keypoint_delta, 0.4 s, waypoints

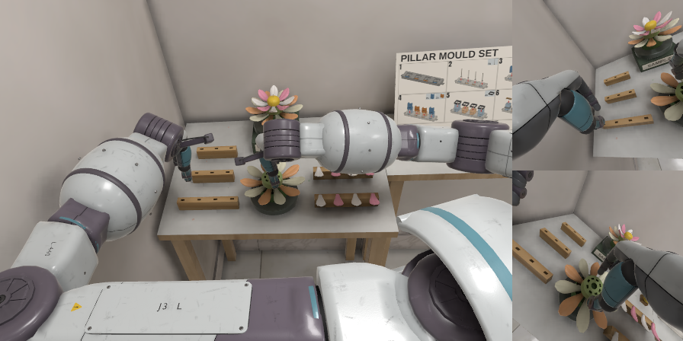R -48 818 770, 1 100 3, -16 -3 99, 39, tips 21 17 153, 21 98 155, 9 55 90. L -266 757 740, 0 100 0, 25 0 -97, 5, tips 21 -40 153, 24 -76 155, 8 -55 93. Base. Camera 928, -8 72 69, 99 11 0

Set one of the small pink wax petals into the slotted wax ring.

R527483493535493502513505453t500514500i501486500m500500502 L500500500499500504502500496t500500500i501501500m500501499 B500500500
